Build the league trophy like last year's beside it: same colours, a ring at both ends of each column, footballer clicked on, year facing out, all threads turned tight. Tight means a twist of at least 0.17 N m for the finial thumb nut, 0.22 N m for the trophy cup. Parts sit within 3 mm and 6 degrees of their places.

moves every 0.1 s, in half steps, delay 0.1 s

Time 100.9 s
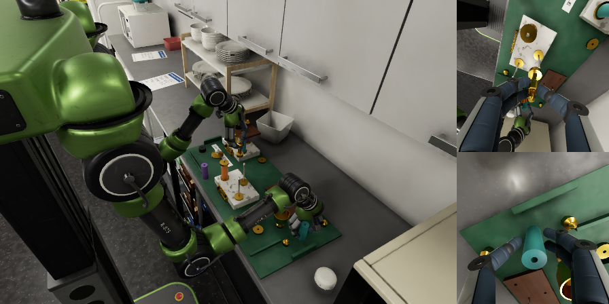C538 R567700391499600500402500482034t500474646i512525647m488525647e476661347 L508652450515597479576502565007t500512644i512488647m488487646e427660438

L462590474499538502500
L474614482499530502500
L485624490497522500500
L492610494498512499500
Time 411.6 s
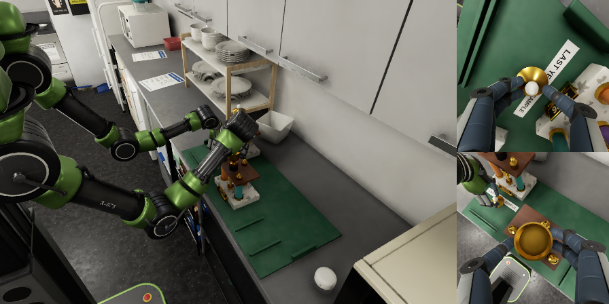C538 R505655447519587546592500461053t500464645i512534647m488535647e451648366 L487700507500600500557500582030t500524645i512477646m488478646e400651453

R493500503500598497500t500503500i500498500m500498500
R491500506500632497500t500507499i500496499m500495499
R491498506501648498500t500511498i500493499m500493499
R493496507502652497500t500510498
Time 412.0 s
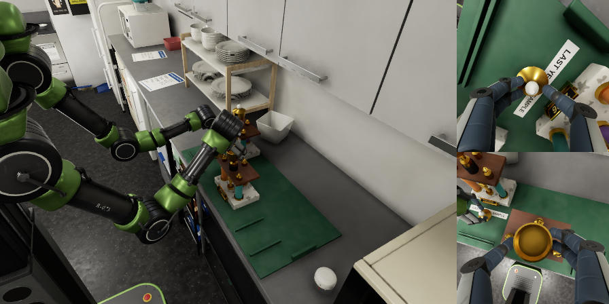C538 R505655447543587523550499414052t500465645i512533647m488534647e441653366 L487700507500600500557500582030t500524645i512477646m488478646e400651453

R496496509502652497500i500493499m500492499
R499496509502652497500
R499496509502644497500
R498494506503604495500
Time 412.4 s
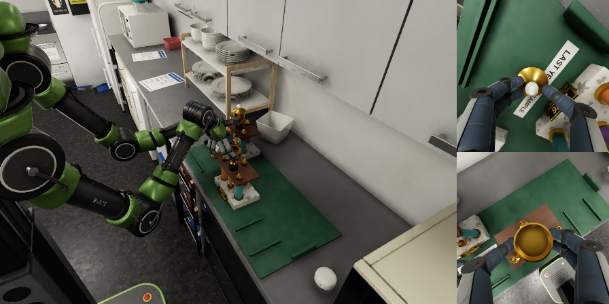C538 R505655448547587487477498403051t500466645i512533647m488534647e436650376 L487700507500600500557500582030t500524645i512477646m488478646e400651453

hold
hold
R497496498500506497500
hold
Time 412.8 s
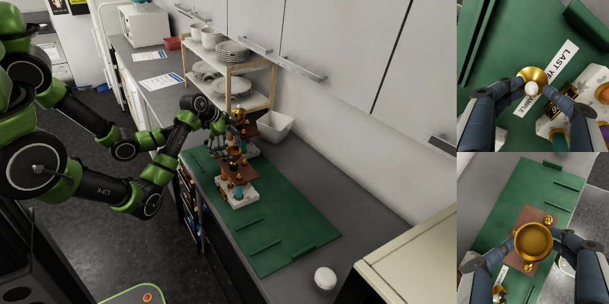C538 R505655448542587473445500417051t500466645i512533647m488535647e436647381 L488700507500600500557500582030t500524645i512477646m488478646e400651453

hold
R497496500500500500500
hold
hold
R496496499500498500500t500504499i500496499m500496499
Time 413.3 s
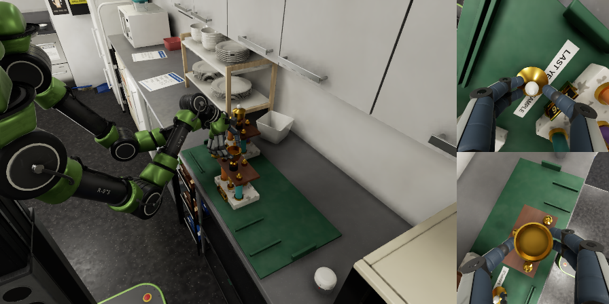C538 R505655448542586472444500417051t500466645i512534647m488535647e436647381 L487700507500600500557500582030t500524645i512477646m488478646e400651453

R497496498500488500500t500501500i500499500m500499500
R496496495500446500500t500498500i500502500m500502500
R494498491500402500500t500497500i500503500m500503500
R495498487500368500500t500497500
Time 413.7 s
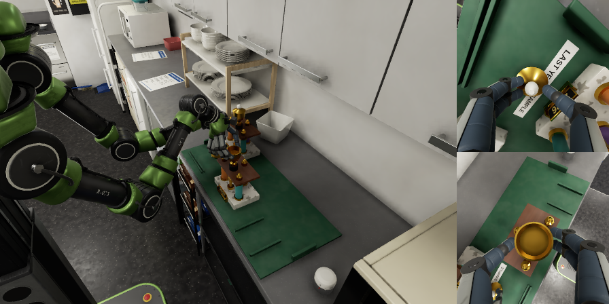C538 R505655448547587482466499406055t500464645i512536647m488537647e435650376 L487700507500600499557500582030t500524645i512477646m488478646e400651453

R499498484502354501500
R500498486502348501500i500501500
R504498488502346501500t500499500
R504498491502344501500
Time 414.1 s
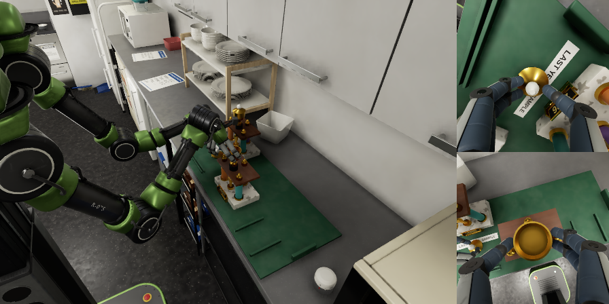C538 R505655447544587522547498412058t500462645i512537647m488538647e440653365 L487700507500600500557500582030t500524645i512477646m488478646e400651453

R506496492503352502500
R502494494503394502500
R501494496503442502500
R498496496500478503500
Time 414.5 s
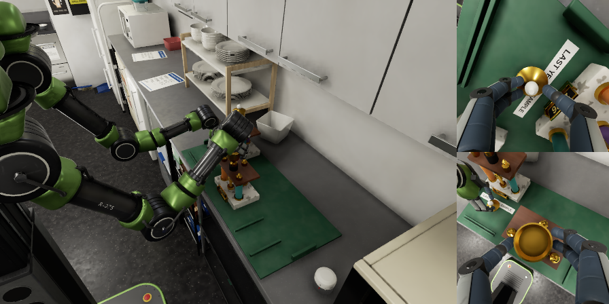C538 R506655447521586546592499460059t500462645i512537647m488538647e451648366 L488701507500600500557500582030t500524645i512477646m488478646e400651453

hold
hold
hold
R498498499500502500500t500505500i500495500m500495500
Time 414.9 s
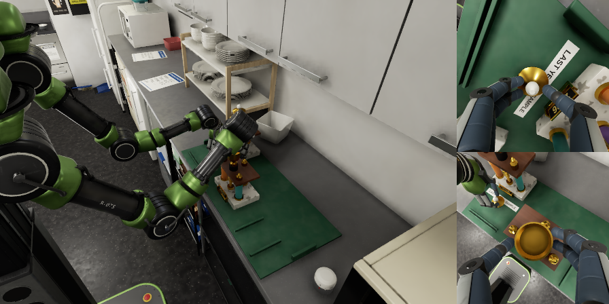C538 R505655447519587546593500462059t500462645i512537647m488538647e452648366 L487700507500600500557500582030t500524645i512477646m488478646e400651453

R498498499500512500500
R496500499500552500500t500505500i500495500m500495500
R493500503498598499500t500500501i500499500m500499500
R489500505498632499500t500504499i500498499m500498499
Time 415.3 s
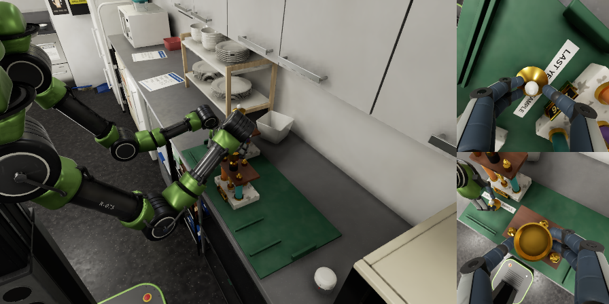C538 R505655447533587536575499434054t500464646i512534647m488535647e447650365 L487700507500600500557500582030t500524645i512477646m488478646e400651453

R491498506501648498500t500508499i500495499m500496499
R494498508502652497500t500511498i500494499m500494499
R499496509502652497500
R499496509502652497500i500493499m500494499
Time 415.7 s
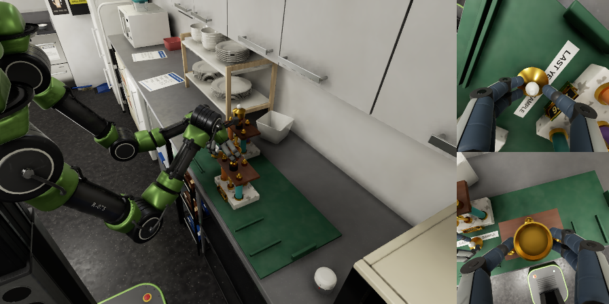C538 R505655447548588503509498400052t500465645i512534647m488534646e437653369 L487700507500600500557500583030t500524645i512477646m488478646e400651453

R501496508502644494500
R501494506502604494500
hold
hold
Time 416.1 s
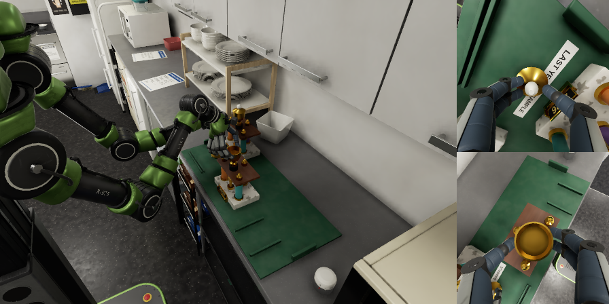C538 R505655448542587473447499415051t500466645i512534647m488535646e436647381 L487701507500600500557500582030t500524645i512477646m488478646e400651453

R498496496501506498500
hold
hold
hold
R498496496500498500500t500504499i500496499m500496499
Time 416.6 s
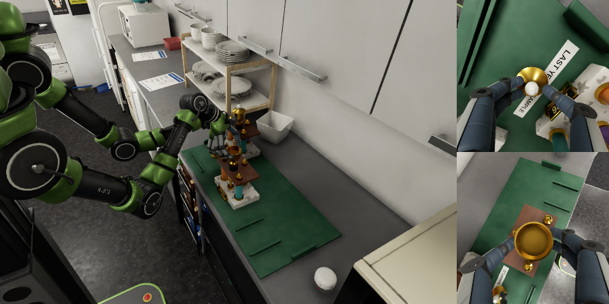C538 R505655448541587472445500417051t500466645i512534647m488535646e436647381 L487700507500600500557500582030t500524645i512477646m488478646e400651453

R498496496500488500500t500499500i500499500m500499500
R496496492500448500500t500498500i500502500m500502500
R495498489500402500500t500497500i500503500m500503500
R495498487502368501500m500503500
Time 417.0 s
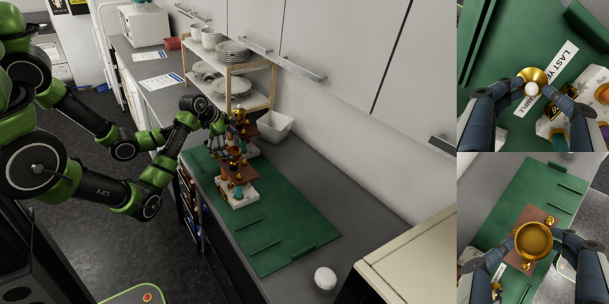C538 R505655448547587482466499406055t500464645i512536647m488536646e435650376 L487700507500600499557500582030t500524645i512477646m488478646e400651453

R498498486502352501500m500502500
R502498487502348501500t500499500m500501500
R502498490503346500500
R504498491503346502500
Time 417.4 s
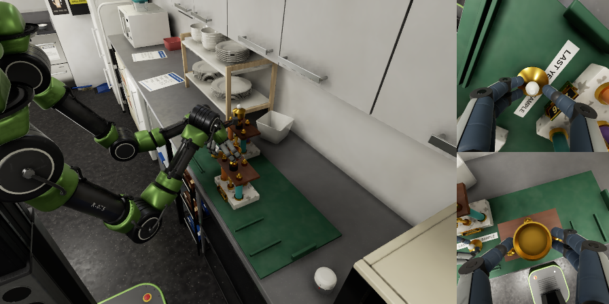C538 R505655447544587522548498412059t500462645i512537647m488538646e440653365 L487700507500600500557500582030t500524645i512477646m488478646e400651453

R503496492503354502500
R503494492503394502500
R499496494503440502500
hold
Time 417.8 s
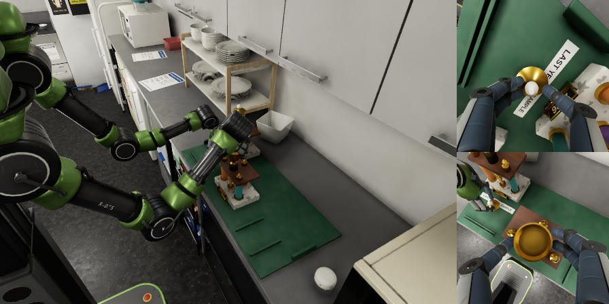C538 R506655447521586546592499460059t500462645i512538647m488538646e451648366 L488701507500600500557500582030t500524645i512477646m488478646e400651453

hold
R497498498
hold
R501498498500502500500t500505500i500495500m500495500
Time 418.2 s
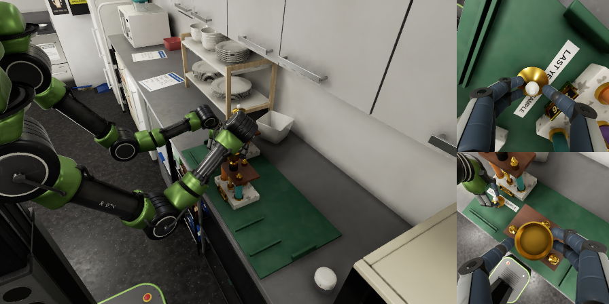C538 R505655447519587547593500463059t500462645i512538647m488538646e452648366 L487700507500600500557500582030t500524645i512477646m488478646e400651453

R501498498500504500500
R497498500498530499500t500505500i500495500
R493500503498576499500t500499500i500495500m500500501
R491500503498618499500t500501500i500499500
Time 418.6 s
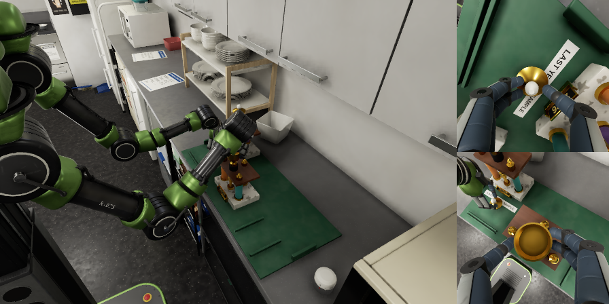C538 R506655447526587542586499449053t500464645i512533647m488535647e449650366 L488700507500600500557500582030t500524645i512477646m488478646e400651453

R489498505500642500500t500504499i500497499m500496499
R491496506503650500500t500509499i500495499m500493499
R494496508502652497500t500510498i500493498m500492498
R496496509502652497500m500494499
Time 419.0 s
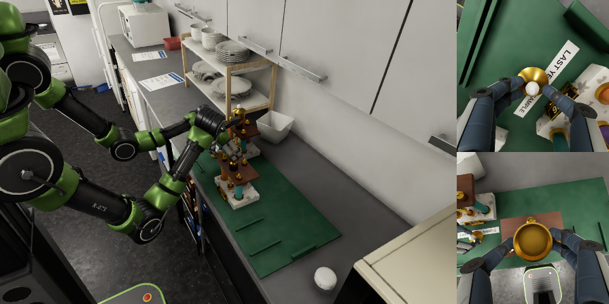C538 R505655447548588503509498400051t500465645i512533647m488534646e437653368 L487700507500600500557500582030t500524645i512477646m488478646e400651453

R499496509502652494500t500510499i500493499m500494499
R499494509502626494500
R499494504502580494500
R499494502502538497500
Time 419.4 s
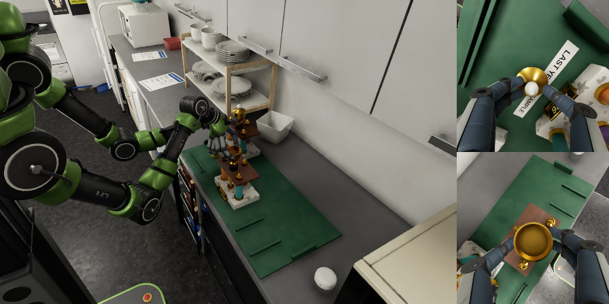C538 R505655448542587474449499414051t500466645i512534647m488535647e436648380 L487700507500600500557500582030t500524645i512477646m488478646e400651453

hold
hold
hold
R497496498498498499500t500506499i500493499m500494500
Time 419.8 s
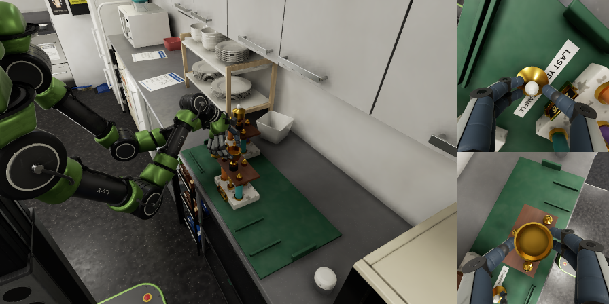C538 R505655448541587472445500417051t500466646i512534647m488535647e436647381 L487700507500600500557500582030t500524645i512477646m488478646e400651453

R497496498500488500500t500502500i500498500m500498500
R495496494500448500500t500499500i500501500m500501500
R494496491500402500500t500498500i500502500m500502500
R495498487500368500500t500496500i500503500m500503500
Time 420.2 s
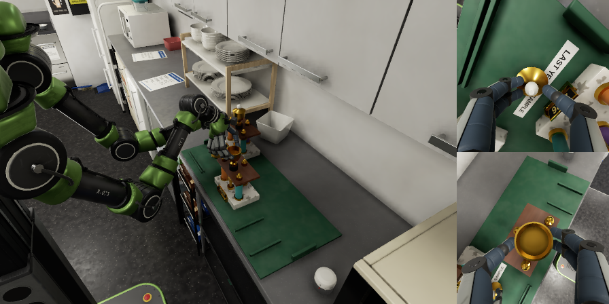C538 R505655448546587482466499406054t500465646i512536647m488536647e435650376 L487700507500600499557500582030t500524645i512477646m488478646e400651453

R499498484502352501500t500497500
R500498486502348501500m500501500
R504498488502346501500
R504498491503346502500
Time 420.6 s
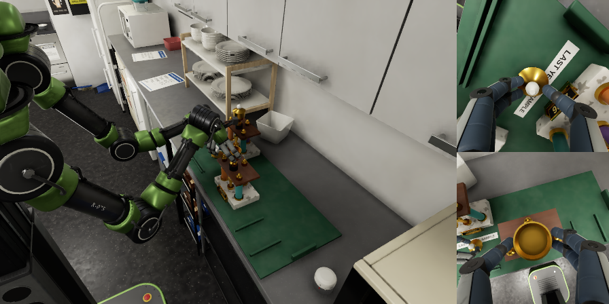C538 R505655447544587522548498412059t500462646i512538647m488538647e440653365 L487700507500600500557500582030t500524645i512477646m488478646e400651453

R506496492503354502500
R503496492503396502500i500500499
R499496494503442502500
R498498496500478503500
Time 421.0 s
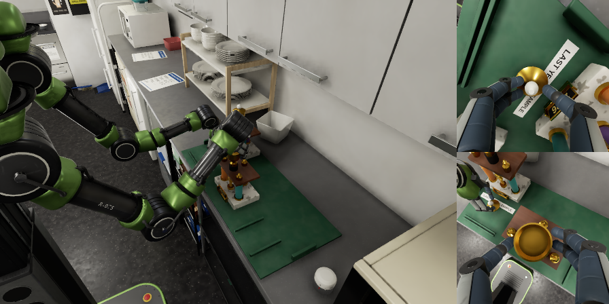C538 R505655447520586547592500461059t500462646i512537647m488538647e451648366 L488701507500600500557500582030t500524645i512477646m488478646e400651453

hold
hold
hold
R498498499500502500500t500505500i500495500m500495500
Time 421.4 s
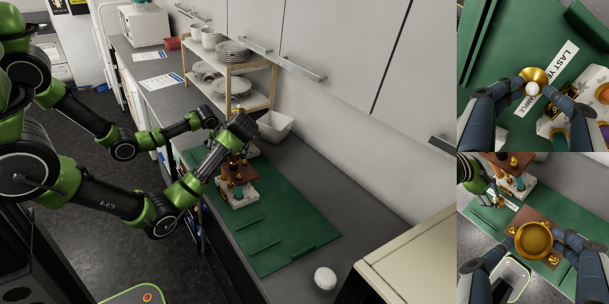C538 R505655446518587546593500463059t500462646i512537646m488538647e452648366 L487700507500600500557500582030t500524645i512477646m488478646e400651453

R498498499500512500500
R494500501498554499500t500505500i500495500m500495500
R493500503498598499500t500501500i500499500m500499500
R489500505498634499500t500505499i500498500m500498499
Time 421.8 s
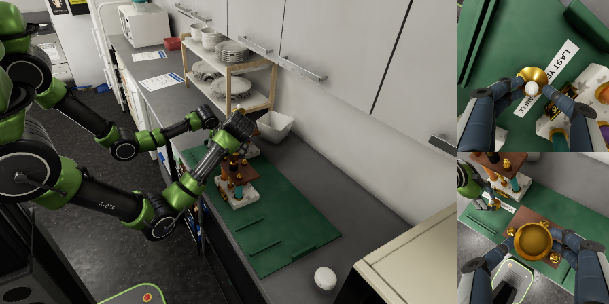C538 R505655447529587539581499441053t500464646i512534647m488535647e447650365 L488700507500600500557500582030t500524645i512477646m488478646e400651453

R491498506501648498500t500508498i500496499m500495499
R494498508502652497500t500511498i500494499m500493499
R497498508502652497500
R500496507502652497500i500493499
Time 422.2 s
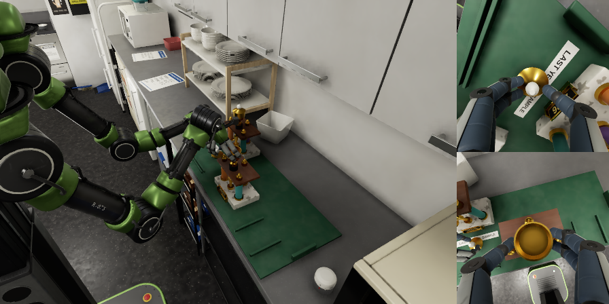C538 R505655448548587498498498400051t500465645i512534646m488534647e437653369 L487700507500600500557500583030t500524645i512477646m488478646e400651453

R500496507502644494500
R501496506502604494500
hold
hold
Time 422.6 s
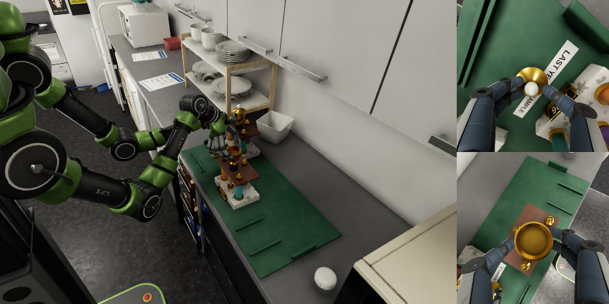C538 R505655448542587473447499415051t500466645i512534647m488534647e436647381 L487701507500600499557500582030t500524645i512477646m488478646e400651453

R498496496501506498500
hold
hold
hold
R498496496500498500500t500504499i500496499m500496499
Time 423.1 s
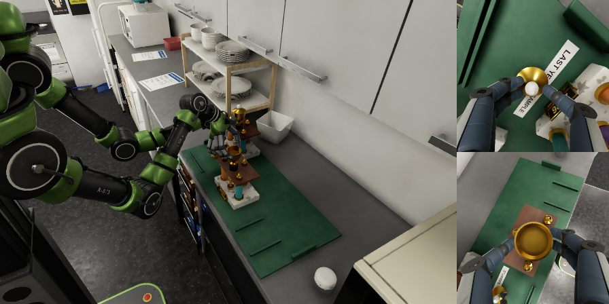C538 R505655448542586472444500417051t500466645i512534647m488534647e436647381 L487700507500600499557500582030t500524645i512477646m488478646e400651453

R498496496500488500500t500499500i500499500m500499500
R496498492500448500500t500498500i500502500m500502500
R495498489500402500500t500498500i500503500m500503500
R496498488500368500500t500498500m500503500
